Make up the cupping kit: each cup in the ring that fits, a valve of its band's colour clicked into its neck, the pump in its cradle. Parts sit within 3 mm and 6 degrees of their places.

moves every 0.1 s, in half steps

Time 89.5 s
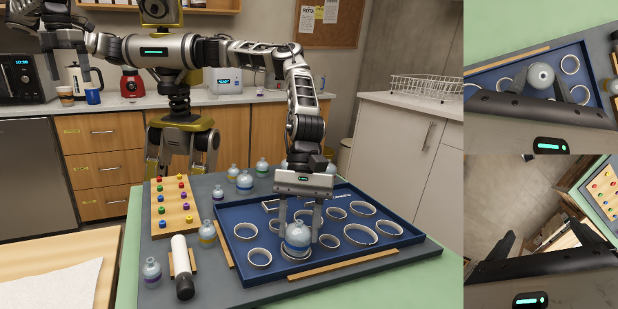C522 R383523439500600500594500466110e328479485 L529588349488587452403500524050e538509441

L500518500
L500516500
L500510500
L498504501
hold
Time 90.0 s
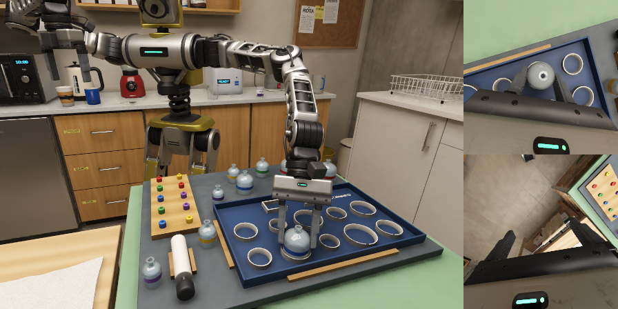C522 R383523439500600500594500466110e328479485 L529590349488587451403500524050e537511440

L500502500
hold
hold
L500502500500500500510
L500502500500500500509
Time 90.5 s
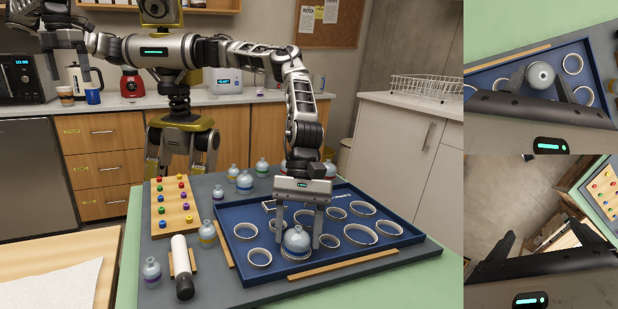C522 R383523439500600500594500466110e328479485 L529591348488587451403500524059e537511440

L500496500
L498476501
L495454508
L477438528
L457436549
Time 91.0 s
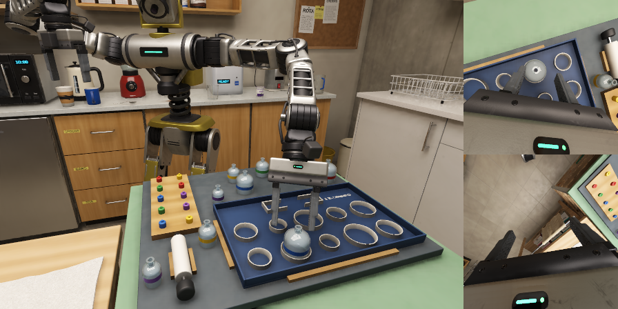C522 R383523439500600500594500466110e328479485 L526580353488587451403500524059e541506444

L440454568
L431478580
L426498583
L424506584
L424512584501500502500
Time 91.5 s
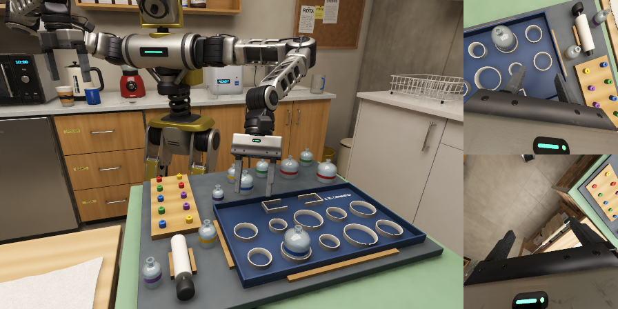C522 R383523439500600500594500466110e328479485 L507576374489586451403501524059e551505457

L426516583
L428518582
L431516580
L446516562
L463514540
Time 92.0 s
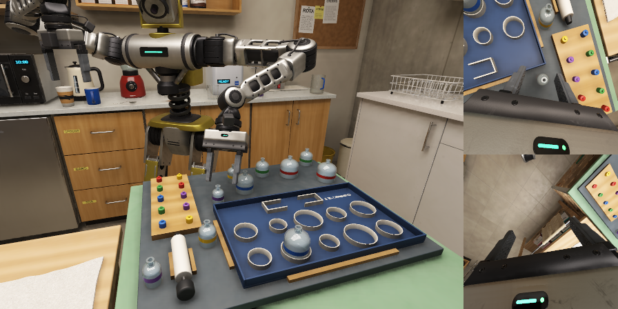C522 R383523439500600500594500466110e328479485 L490580394488586451403500524059e552506459

L482510520
hold
hold
hold
L500518500500500500485
L498538501
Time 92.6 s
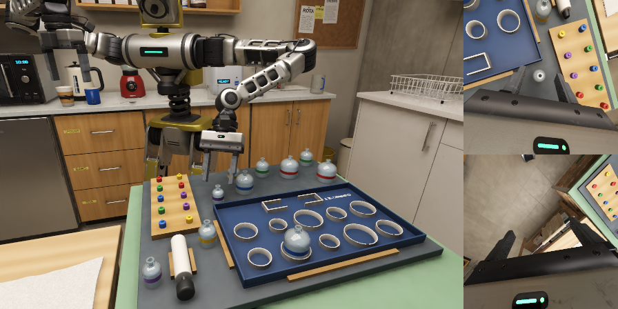C522 R383523439500600500594500466110e328479485 L489583396488587452403500524057e551506458

L498546501
L498540501
L501528502
L501518502
hold
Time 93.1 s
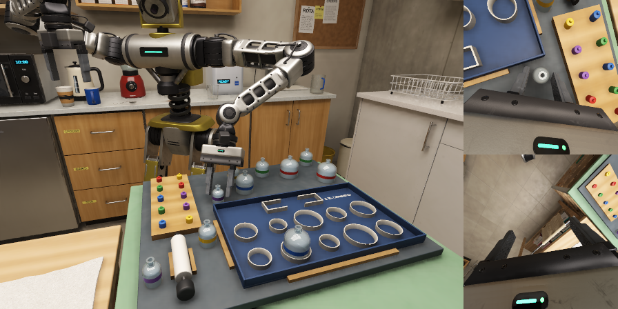C522 R383523439500600500594500466110e328479485 L488592396488587452403500524044e549508454

hold
hold
L500500500500500500479
hold
hold
hold
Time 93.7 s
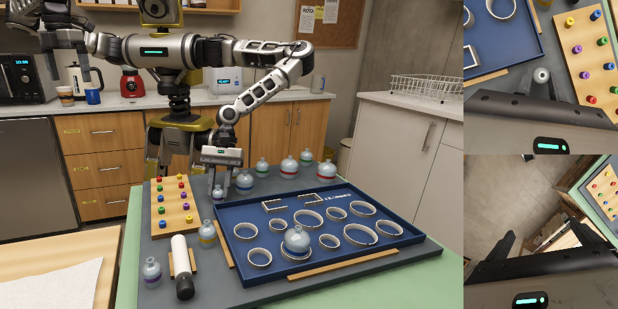C522 R383523439500600500594500466110e328479485 L488592396488587452403500524030e549508454

L502490499
L503470498
L519458484500498500490
L544460465
L565472450
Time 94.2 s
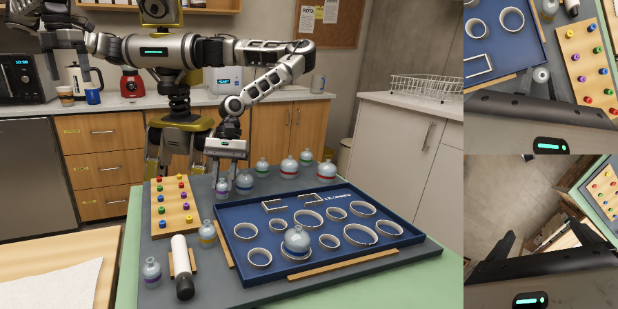C522 R383523439500600500594500466110e328479485 L493585392489587452403500523030e551507459

L574486444
L575498442
L576504441
L576506441
L575508442
